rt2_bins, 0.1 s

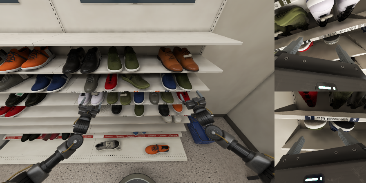R 638 -396 1048, 100 2 0, -2 96 -27, 110. L 611 345 996, 100 4 0, -3 87 50, 110. Base. Head 0 42. Camera 134 0 1529, 74 0 -67, 0 -100 0

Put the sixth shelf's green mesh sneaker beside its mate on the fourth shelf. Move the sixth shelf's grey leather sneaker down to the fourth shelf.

0 127 124 128 141 128 128 0 128 138 137 103 126 129 1 128 128 128 128 128
